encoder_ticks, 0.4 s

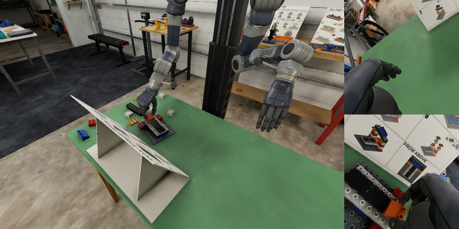R joints 27 7 -58 90 -18 -65 40, 466 -76 57, 1 -2 -100, 100 -8 1, 14, tips 18 26 124, 15 66 125, 6 45 63, -10 43 56, -22 41 51. L joints 24 -14 31 125 33 -86 -41, 289 371 164, 0 0 -100, -99 -11 0, 96, tips 15 12 123, 21 -106 124, 4 -106 125, -13 -107 122, -28 -104 102. Torso joints 661. Base. Camera 855 416 563, -58 -51 -63, -65 76 -2
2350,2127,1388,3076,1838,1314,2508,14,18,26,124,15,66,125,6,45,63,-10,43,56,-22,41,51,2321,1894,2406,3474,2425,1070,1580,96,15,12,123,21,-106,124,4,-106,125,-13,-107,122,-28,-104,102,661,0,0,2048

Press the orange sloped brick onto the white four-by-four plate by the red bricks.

2334,2136,1388,3057,1825,1310,2552,0,19,61,110,21,32,109,6,45,63,-10,44,55,-21,41,51,2320,1895,2405,3474,2424,1069,1581,96,15,12,123,21,-106,124,4,-106,125,-13,-107,122,-28,-104,102,661,0,0,2048
